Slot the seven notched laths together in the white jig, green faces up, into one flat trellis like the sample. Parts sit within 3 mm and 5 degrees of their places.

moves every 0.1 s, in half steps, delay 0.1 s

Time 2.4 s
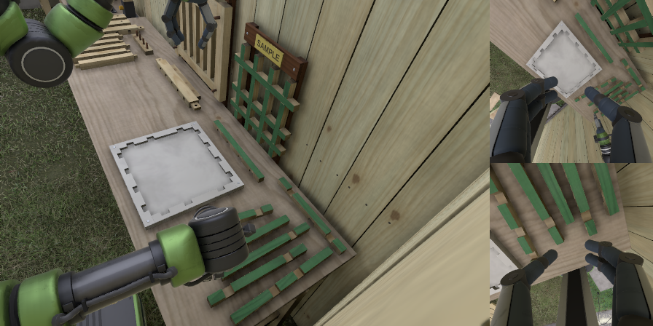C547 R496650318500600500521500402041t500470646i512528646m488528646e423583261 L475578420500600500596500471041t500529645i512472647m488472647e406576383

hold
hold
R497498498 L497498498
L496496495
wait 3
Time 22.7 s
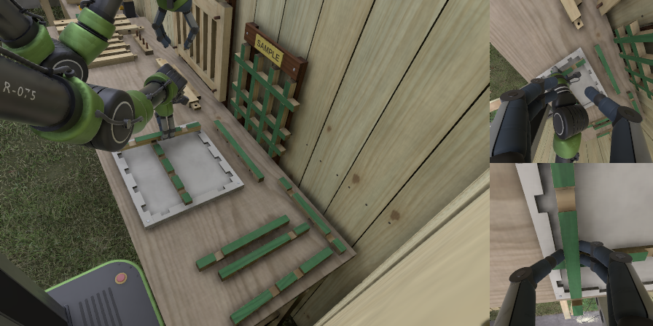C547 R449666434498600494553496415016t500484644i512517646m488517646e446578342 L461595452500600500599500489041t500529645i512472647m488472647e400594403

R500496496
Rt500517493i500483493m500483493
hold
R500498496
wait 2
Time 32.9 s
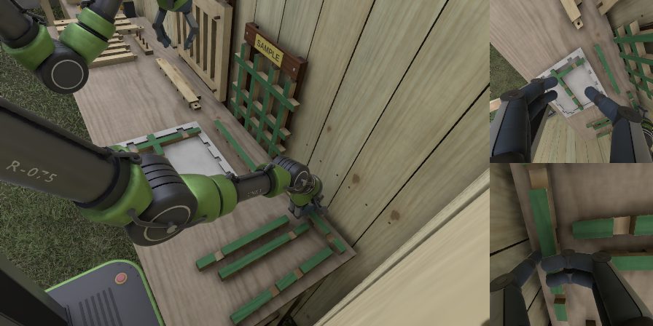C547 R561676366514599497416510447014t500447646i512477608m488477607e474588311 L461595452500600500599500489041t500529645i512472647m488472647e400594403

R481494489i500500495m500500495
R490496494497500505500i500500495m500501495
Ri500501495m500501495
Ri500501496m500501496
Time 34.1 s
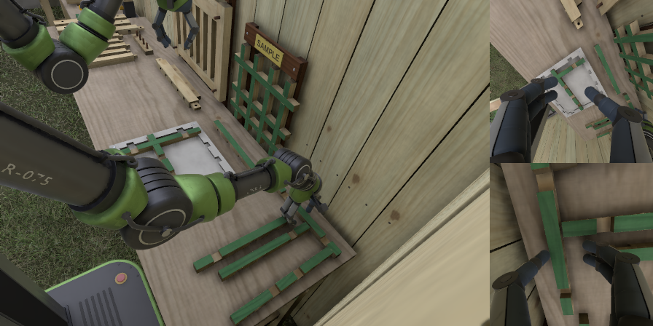C547 R558672364508599492415503448049t500460646i512526647m488526646e472589310 L461595452500600500599500489041t500529645i512472647m488472647e400594403

R529480533503498495500t500503500i500501500m500501500
R524490530t500505500
R515496518t500505500i500504501m500504501
R507496508503500499500t500505500
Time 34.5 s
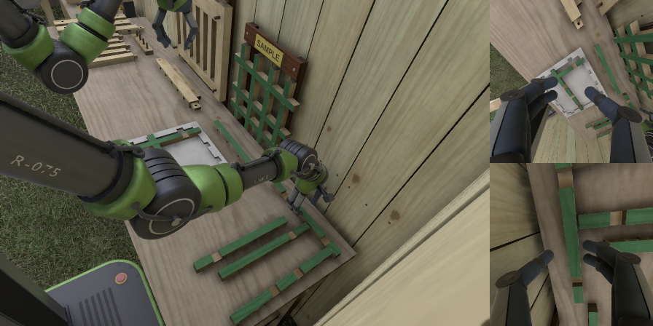C547 R562668370511599494415506447044t500465645i512526646m488526646e476586313 L461595452500600500599500489041t500529645i512472647m488472647e400594403

Ri500498500m500498500
Rt500511497i500492498m500492498
R498498496t500501500i500501500m500501500
hold
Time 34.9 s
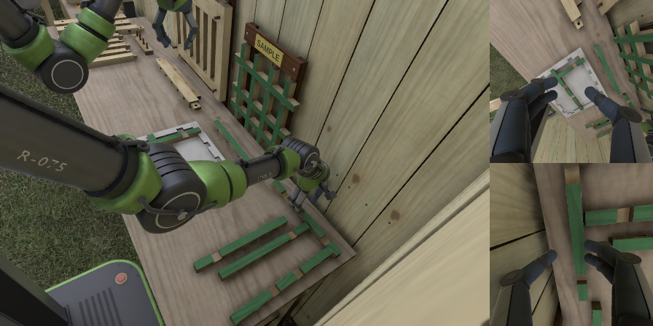C547 R563667371511599495415507447037t500471645i512525646m488525646e477585314 L461595452500600500599500489041t500529645i512472647m488472647e400594403

R498500496
R494500494
R491502492501498498500
R487506490501496498500
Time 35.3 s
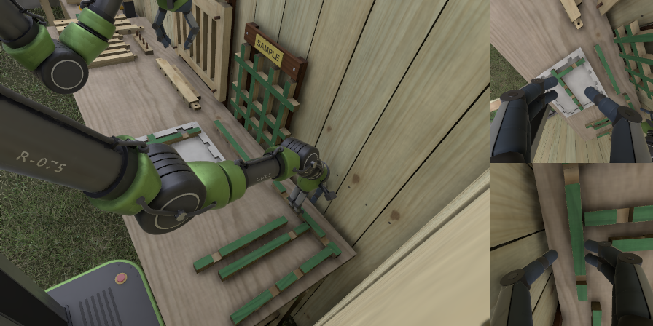C547 R563668371511599495415507447040t500470645i512528646m488528646e477585314 L461595452500600500599500489041t500529645i512472647m488472647e400594403

R487518490
R491530492
R494536494
R497530498
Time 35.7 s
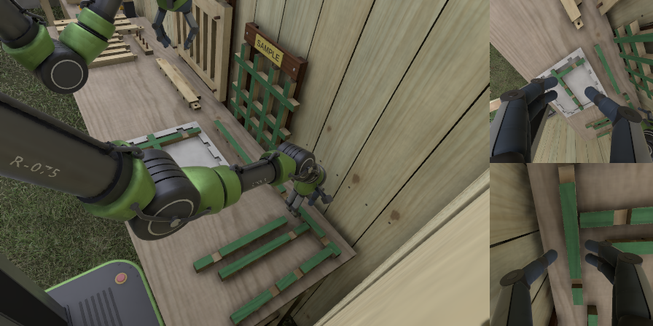C547 R561670369512599495416508446041t500470645i512528647m488528646e475586312 L461595452500600500599500489041t500529645i512472647m488472647e400594403

R498520499
hold
R498502499
hold
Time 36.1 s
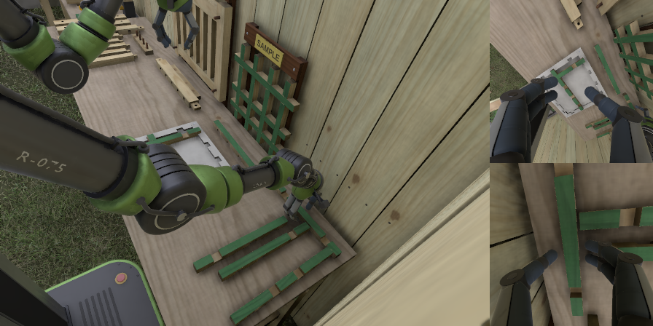C547 R561675369512599495416507446041t500470645i512528647m488528646e477585314 L461595452500600500599500489041t500529645i512472647m488472647e400594403

hold
hold
Rt500504500i500496500m500496500
Rt500512500i500488500m500489500
Rm500489500
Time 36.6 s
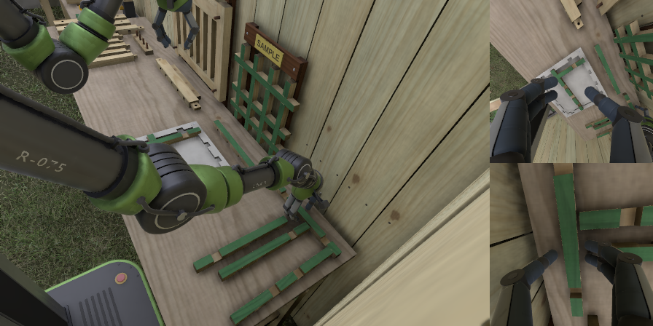C547 R561675369512599495416508446037t500472645i512527647m488527646e477585314 L461595452500600500599500489041t500529645i512472647m488472647e400594403

Ri500493500m500493500
Rt500505498i500496499m500496499
Rt500512495i500491497m500491497
Rt500518491i500485494m500485494
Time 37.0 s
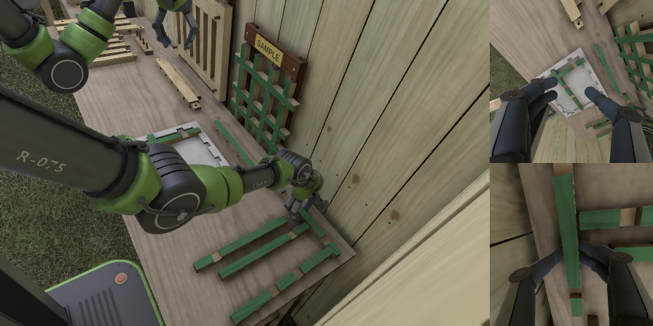C547 R561675369512599495416507446018t500482644i512518646m488518646e477585314 L461595452500600500599500489041t500529645i512472647m488472647e400594403

Rt500518492i500484494m500485494
Ri500484494m500484494
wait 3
R499496497
R499488497
R497476498
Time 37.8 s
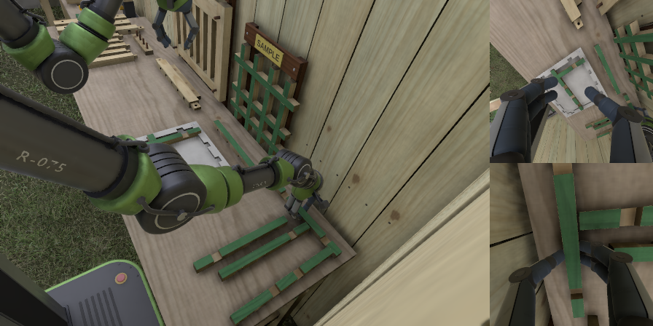C547 R561675369512599495416508446016t500484643i512517646m488518646e477585314 L461595452500600500599500489041t500529645i512472647m488472647e400594403

R488456500500504500500
R476440502498512499500
R445438507497530501500
R413448514496548502500
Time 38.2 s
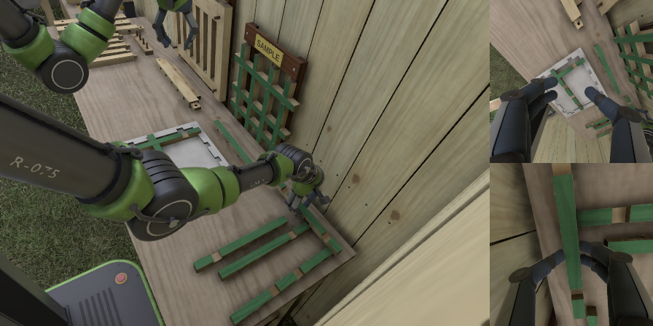C547 R560669370512599495415507447016t500484643i512517646m488518646e473588312 L461595452500600500599500489041t500529645i512472647m488472647e400594403

R380468523496568502500
R360484525496580502500
R349494528496588502500
R345496528497590505500t500516494i500483493m500484494
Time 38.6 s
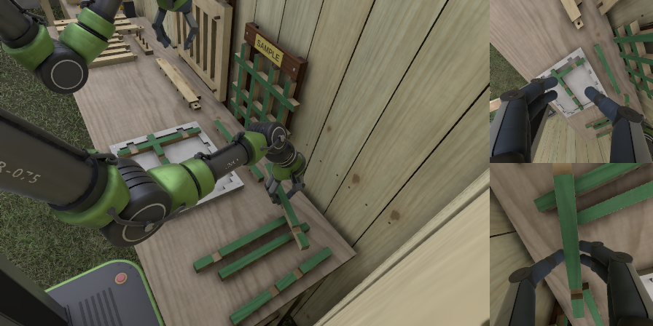C547 R539663373507599489401505486016t500484643i512517646m488517646e461592313 L461595452500600500599500489041t500529645i512472647m488472647e400594403

R343498527497590505500
R343500527497590505500
R343500527497590505500
R344500525498590508500
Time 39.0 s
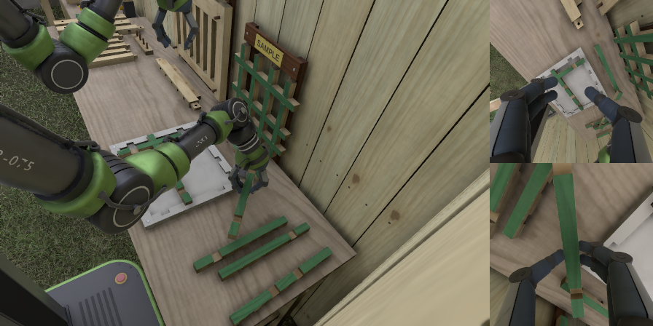C547 R512662379498599488407503538016t500484644i512517646m488517646e455591318 L461595452500600500599500489041t500529645i512472647m488472647e400594403

R351498524499586509500
R365498521500578507500
R394502515499560506500
R426508508500542504500
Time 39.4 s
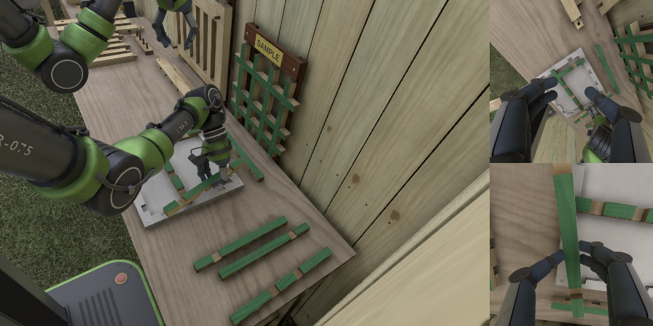C547 R487662383489599491436500577016t500483644i512517646m488517646e451590323 L461595452500600500599500489041t500529645i512472647m488472647e400594403

R460510505
R481512501501510503500
R496510500
R498510499
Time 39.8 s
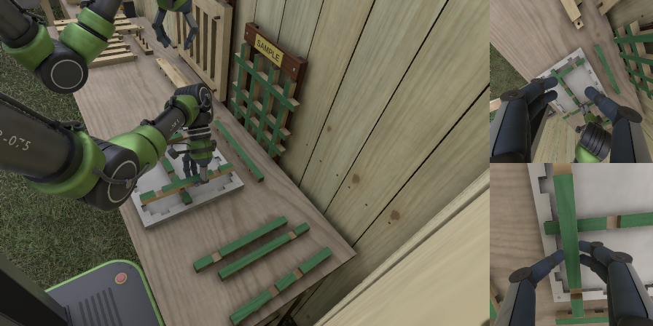C547 R480664384487599493447499585016t500483644i512517646m488517646e450590324 L461595452500600500599500489041t500529645i512472647m488472647e400594403

hold
hold
hold
hold
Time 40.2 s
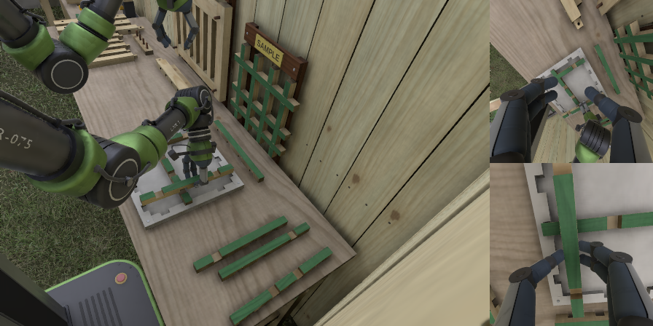C547 R480666385487599493448499585016t500483644i512517646m488517646e450590324 L461595452500600500599500489041t500529645i512472647m488472647e400594403

hold
hold
R500500496
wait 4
R499500497
R499504497
R499508497
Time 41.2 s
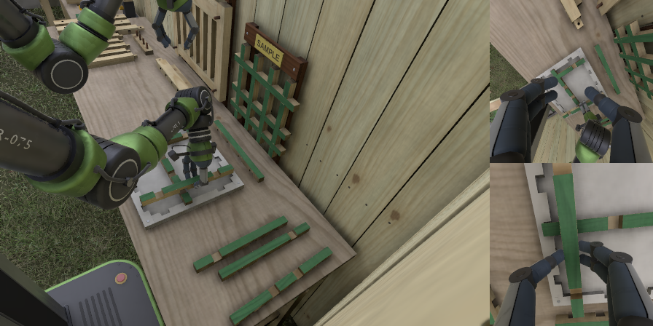C547 R480666384487599493448499585016t500483644i512517646m488517646e450590324 L461595452500600500599500489041t500529645i512472647m488472647e400594403

R499510497
R499512497
R499512497
R499512497
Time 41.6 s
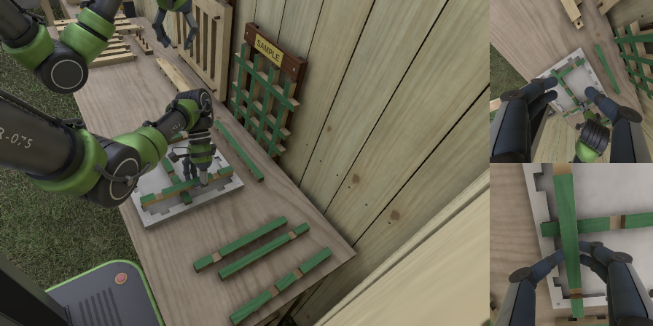C547 R480668384487599493448499585016t500483644i512517646m488517646e450589324 L461595452500600500599500489041t500529645i512472647m488472647e400594403

R499512497
R503510499t500516494m500484493
R504506500
R503504499501500498500
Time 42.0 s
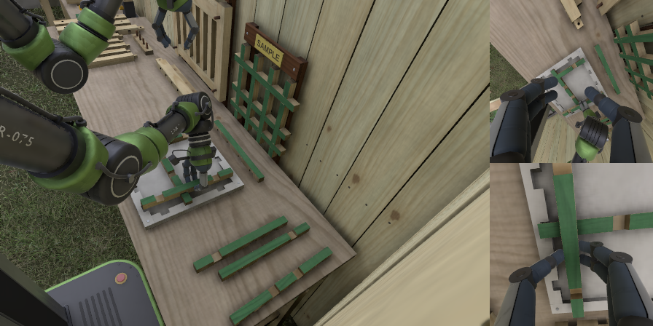C547 R480670384486599493447499585016t500483644i512517646m488517646e451589325 L461595452500600500599500489041t500529645i512472647m488472647e400594403

R501506498502500497500
R501508498503500495500 L499498497
R501508498503500495500
R502508497
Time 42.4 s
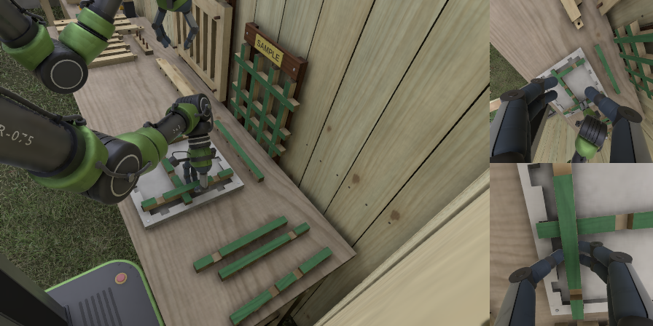C547 R480672384488599493447499585016t500483644i512516646m488516645e451589325 L461595452500600500599500489041t500529645i512472647m488472647e400594403

R502508497502500497500
R502504497
R500500496
hold
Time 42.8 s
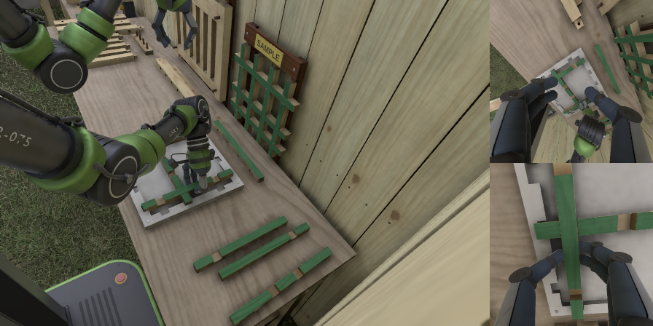C547 R480673384490599494447499585016t500483644i512516646m488516645e450589325 L461595452500600500599500489041t500529645i512472647m488472647e400594403

hold
hold
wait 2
R499504497
hold
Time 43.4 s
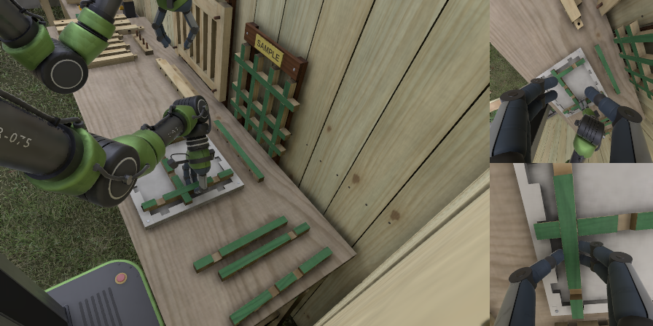C547 R480673384490599495447499585016t500483644i512516646m488517645e450590325 L461595452500600500599500489041t500529645i512472647m488472647e400594403

R502500497
R505498496
hold
hold
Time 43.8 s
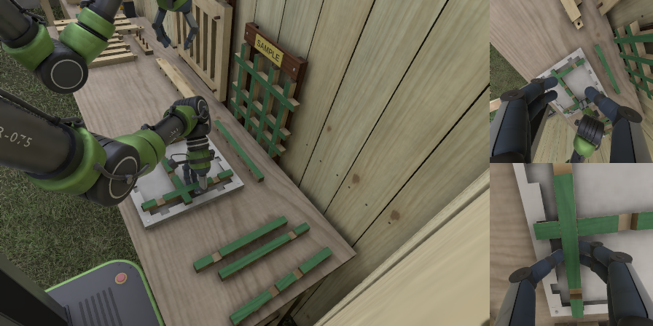C547 R480673384490599495447499585016t500483644i512516646m488517645e450589325 L461595452500600500599500489041t500529645i512472647m488472647e400594403

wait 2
R502496497t500508498i500491497m500492498
Rt500499500i500499500m500499500
R502496497t500498500i500501500m500501500
R502494497t500497500i500502500m500502500
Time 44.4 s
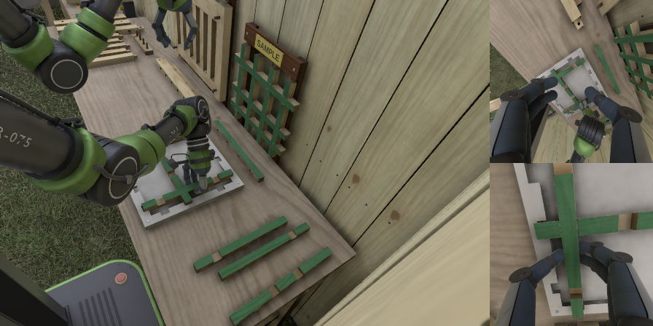C547 R480673384490599495447499585019t500482645i512518647m488518646e450589325 L461595452500600500599500489041t500529645i512472647m488472647e400594403

Rt500497500i500503500m500503500
R500494496t500492500i500509499m500508499
R500488496t500492501i500509500m500509500
R501478494t500493501i500507500m500507500
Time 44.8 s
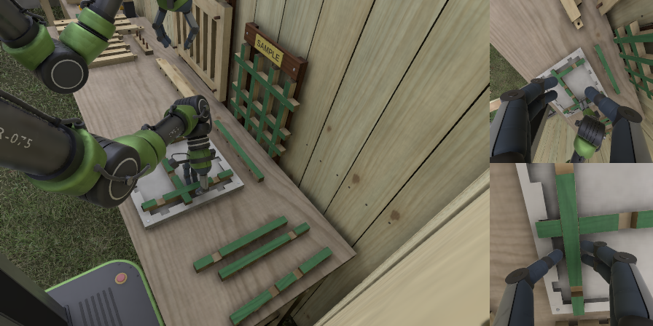C547 R481672384490599494447499585033t500475645i512525646m488525646e450590324 L461595452500600500599500489041t500529645i512472647m488472647e400594403

R512462484
R527450469501500498500t500498500
R552452442
R572464420502498497500t500499500
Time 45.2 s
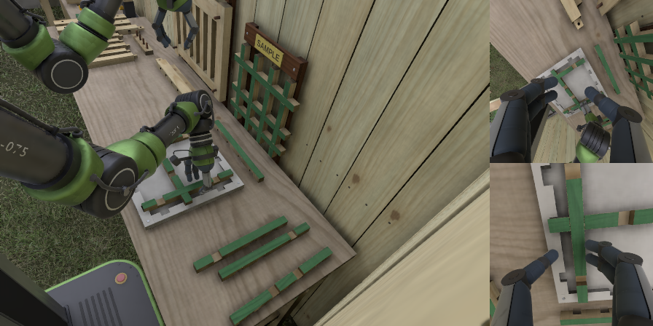C547 R484666381490599495447499585040t500471645i512528646m488528646e450591321 L461595452500600500599500489041t500529645i512472647m488472647e400594403

R591480400502498497500
R599492393503498495500
R602498388501498494500
R603498387501498494500
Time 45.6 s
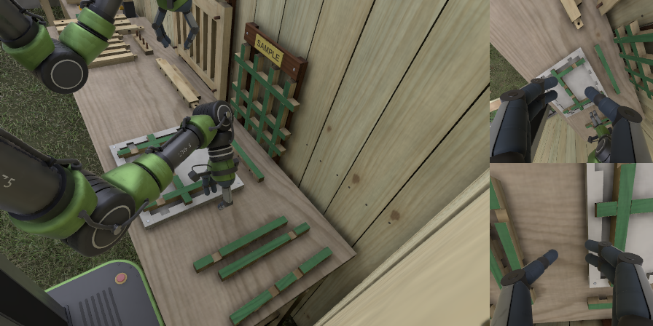C547 R501662363493600497446499584040t500471645i512528646m488528646e451597306 L461595452500600500599500489041t500529645i512472647m488472647e400594403

R603498387501498494500
R605498388503498495500
R603500387501498494500
R603500387501498494500
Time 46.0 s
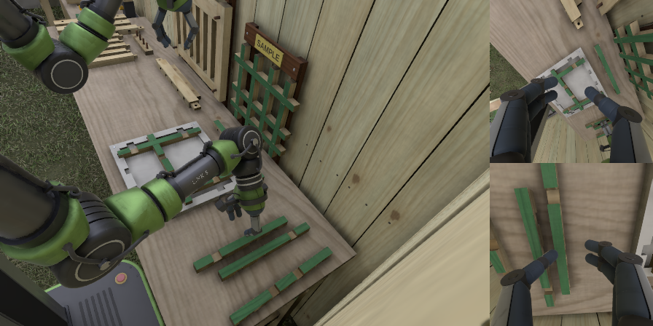C547 R517662346495600498446499584040t500471645i512528646m488528646e451598300 L461595452500600500599500489041t500529645i512472647m488472647e400594403

R603500387501496494500
R604502389502498492500
R592512401
R579524416501498494500
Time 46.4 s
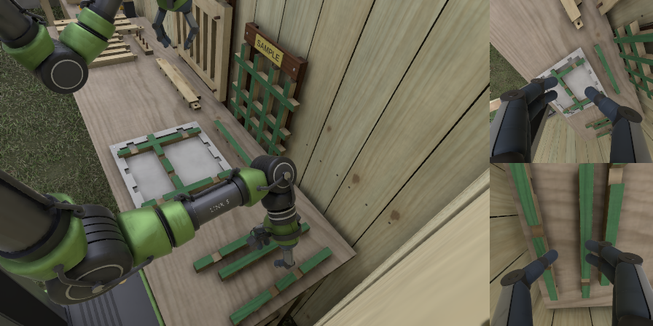C547 R535663326498600499444499583040t500471645i512528646m488528646e454598294 L461595452500600500599500489041t500529645i512472647m488472647e400594403

R555528442
R532526465
R514514485
R504506493501500498500
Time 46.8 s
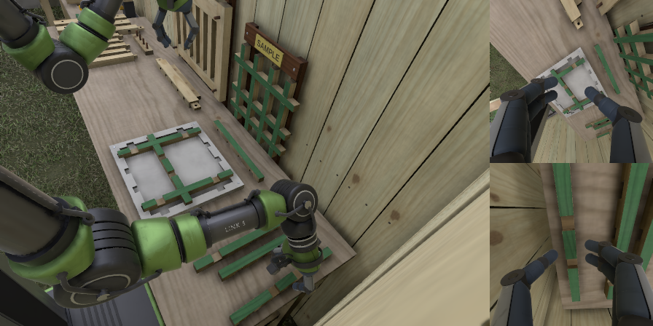C547 R544667317499600500444500583040t500471645i512528646m488528646e458598293 L461595452500600500599500489041t500529645i512472647m488472647e400594403

hold
hold
hold
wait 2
R499500502
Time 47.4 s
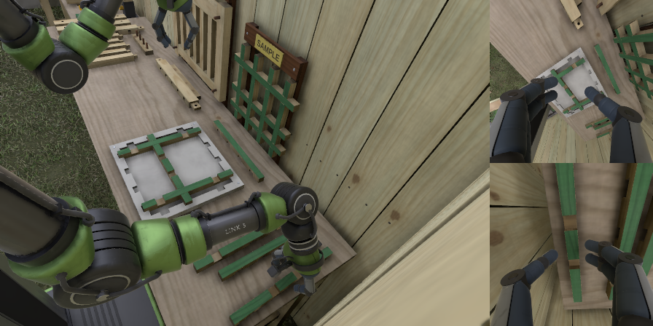C547 R545668316500600500444500583040t500471645i512528646m488528646e458598293 L461595452500600500599500489041t500529645i512472647m488472647e400594403

hold
hold
hold
R496514500t500504500i500496500m500497500
R494528499t500512500i500488500m500489500
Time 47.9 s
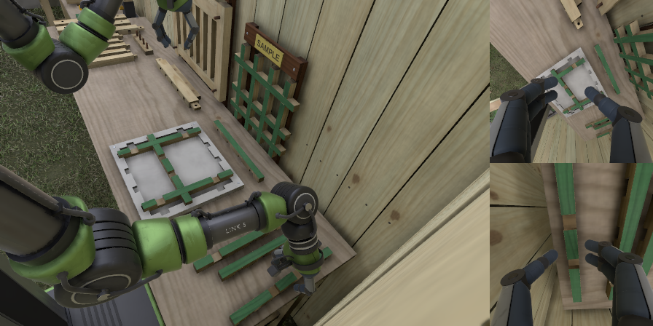C547 R545668317500600500444500583040t500471645i512528646m488528646e458598293 L461595452500600500599500489041t500529645i512472647m488472647e400594403

R494538499t500512500
R497536498t500507500i500490500m500489500
R498526499t500505500m500496500
Rt500501500i500499500m500496500
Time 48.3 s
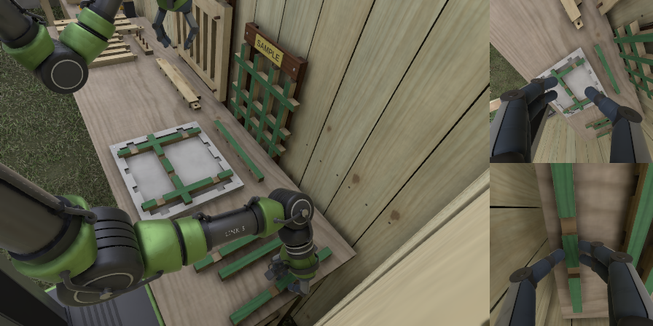C547 R544674317500600500444500583019t500481646i512518647m488518646e459597293 L461595452500600500599500489041t500529645i512472647m488472647e400594403

Rt500508497i500495498m500496499
Rt500516493i500488495m500490496
Rt500522489i500483493m500485494
R499498497
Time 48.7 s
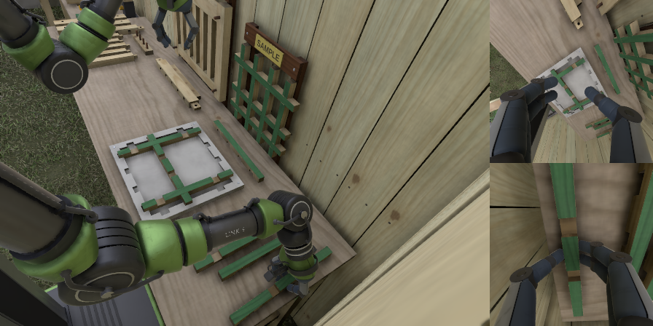C547 R544675317500600500444500583017t500483645i512517646m488517646e459597294 L461595452500600500599500489041t500529645i512472647m488472647e400594403

R497488498t500520491m500485494
R496474500498502499500t500519492m500484494
R492452507498506499500i500483493
R483438518500512500500
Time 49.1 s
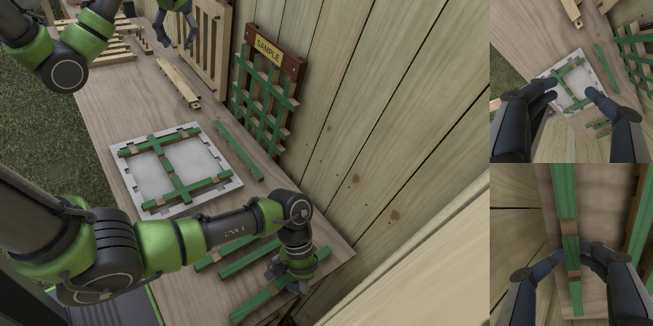C547 R544672317500600499445501583016t500484644i512517646m488517646e458598293 L461595452500600500599500489041t500529645i512472647m488472647e400594403

R462440538503518502500
R439450557509526505500
R414470580517532507500
R397486593520538509500
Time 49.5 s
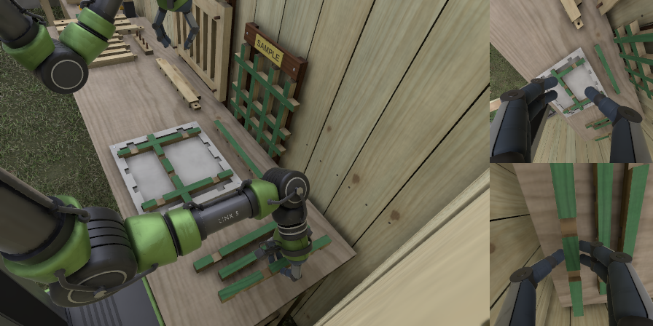C547 R537663324499600503454497589016t500484644i512517646m488517646e456598294 L461595452500600500599500489041t500529645i512472647m488472647e400594403

R384498604524546510500
R377502611525552508500
R371504614526558506500
R369504618526564506500
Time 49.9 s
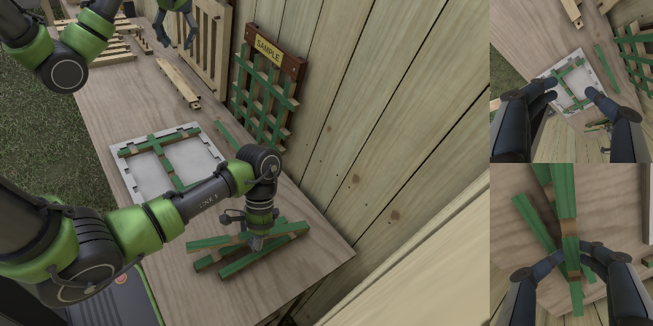C547 R518663343498599517480483597016t500484644i512517646m488517646e450599294 L461595452500600500599500489041t500529645i512472647m488472647e400594403

R368504622527568504500
R368502627525572501500
R364502622521574500500
R357502614513574501500
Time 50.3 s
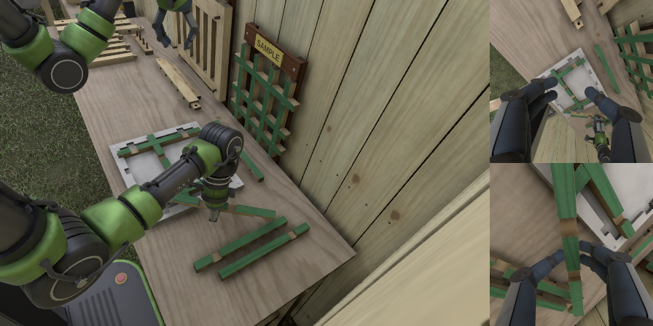C547 R496663365508595530519469593016t500484644i512517646m488517646e445600294 L461595452500600500599500489041t500529645i512472647m488472647e400594403

R353502602504574505500
R349498592498572508500
R348494582491566511500
R349492572485558517500
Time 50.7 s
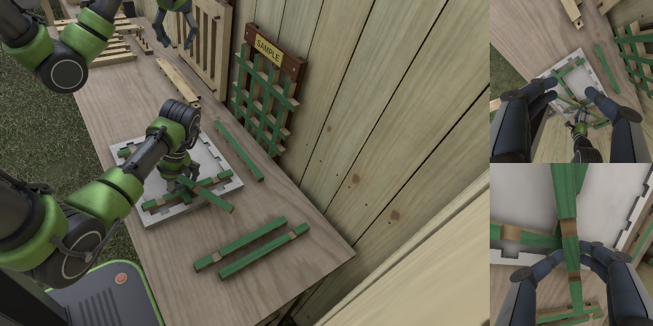C547 R472663382519594526556467576016t500484644i512517646m488517646e442599299 L461595452500600500599500489041t500529645i512472647m488472647e400594403

R359492559482548522500
R373494546479540525500
R402498533479532527500
R433502523479524527500
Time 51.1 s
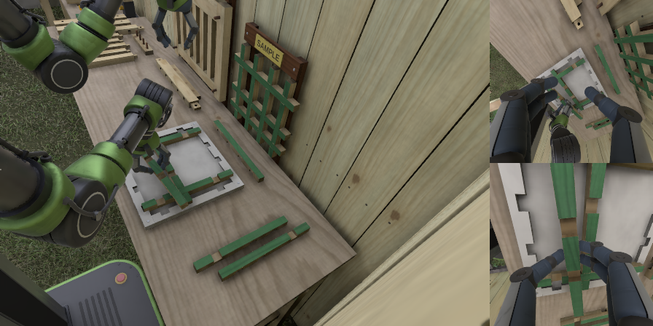C547 R446663393512599509580485558016t500484644i512517646m488517646e440596313 L461595452500600500599500489041t500529645i512472647m488472647e400594403

R462506513486516520500
R485508505493508512500
R496510500
R499510497
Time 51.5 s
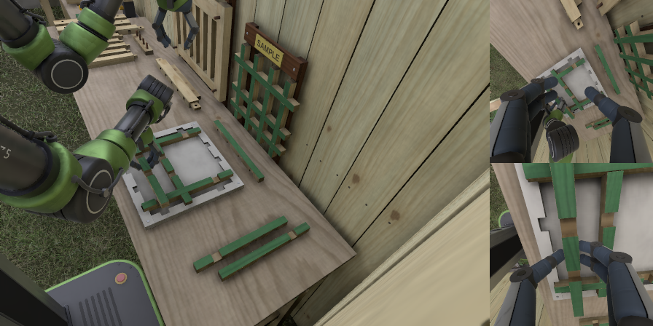C547 R442664395503600502585496553016t500484644i512517646m488517646e441593319 L461595452500600500599500489041t500529645i512472647m488472647e400594403

hold
hold
Rt500518493m500483493
hold
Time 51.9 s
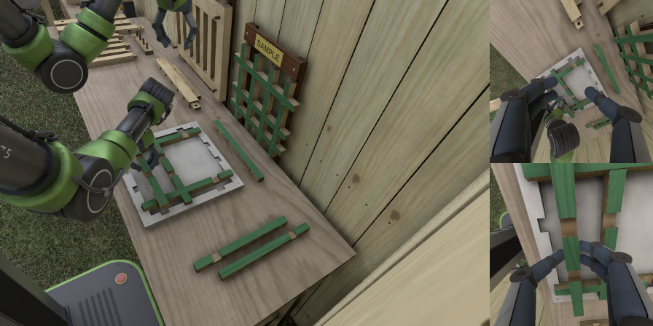C547 R442665395503600502585496553016t500484644i512517646m488517646e441593319 L461595452500600500599500489041t500529645i512472647m488472647e400594403

hold
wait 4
R500500496
R499504495
R499508495500502500500
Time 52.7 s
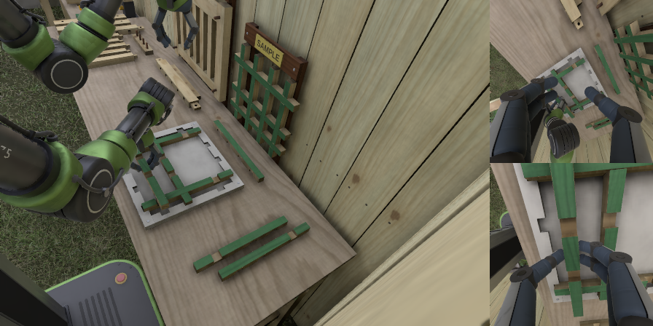C547 R442665394503600502585496553016t500483645i512517646m488517646e441593319 L461595452500600500599500489041t500529645i512472647m488472647e400594403

R499510497
R499510497
R499510497
R499510497
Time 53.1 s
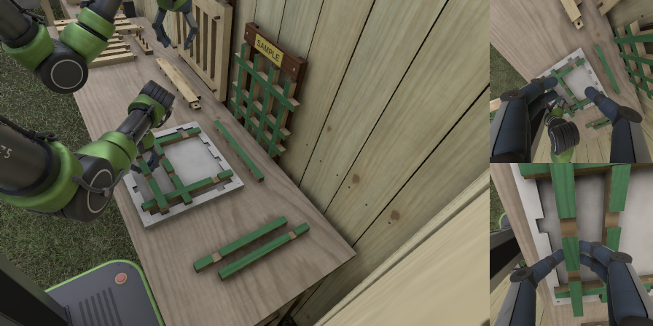C547 R442667394503600502585496552016t500483645i512517646m488517646e441593319 L461595452500600500599500489041t500529645i512472647m488472647e400594403

R499510497
R499512497
R499512497
R499508497
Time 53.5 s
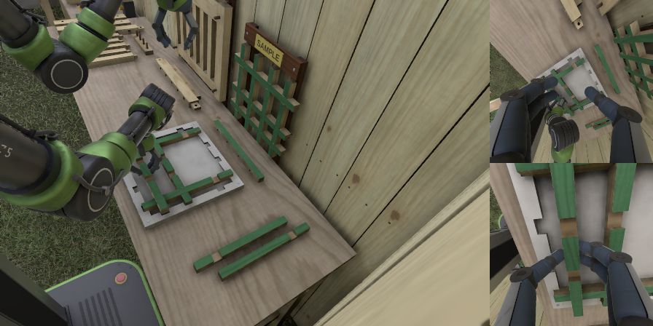C547 R442670394503600502585496553016t500483645i512517646m488517646e441593319 L461595452500600500599500489041t500529645i512472647m488472647e400594403

R501504494
R502502492
R504502489
hold
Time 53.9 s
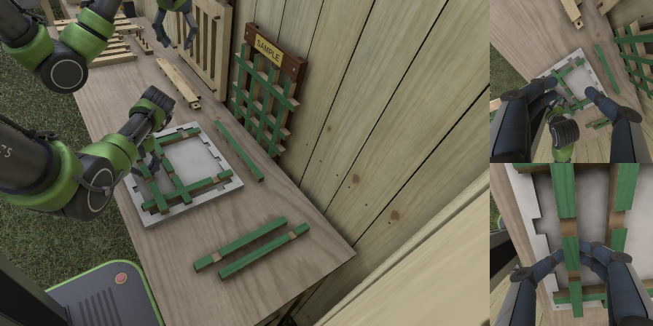C547 R442671394503600502585496553016t500483645i512517646m488517646e441593319 L461595452500600500599500489041t500529645i512472647m488472647e400594403

R502502492
R501504494
R499504497
R498504499
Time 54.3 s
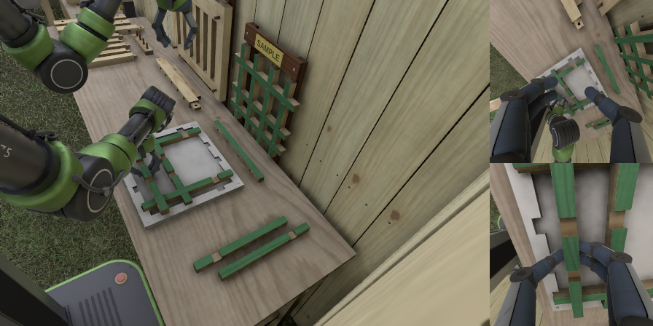C547 R442671394503600502585496553016t500483645i512517646m488517646e441593319 L461595452500600500599500489041t500529645i512472647m488472647e400594403

R497506501
R497506501
R498508499
R499510497
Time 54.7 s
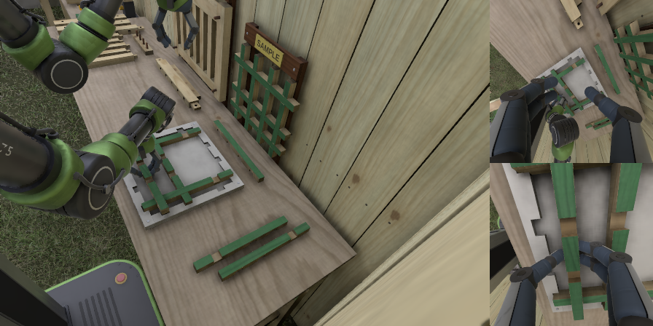C547 R442671394503600502585496553016t500483645i512517646m488517646e441593320 L461595452500600500599500489041t500529645i512472647m488472647e400594403

R500512496
hold
R503510495
R505508496
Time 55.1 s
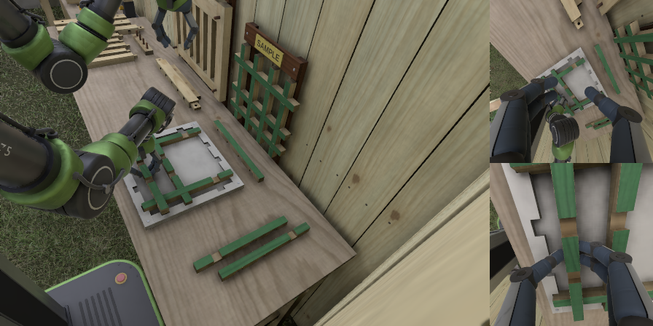C547 R442672394503600502585496553016t500483645i512516646m488516646e441593320 L461595452500600500599500489041t500529645i512472647m488472647e400594403

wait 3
R503506495
R500504496
R499502497
R501502498
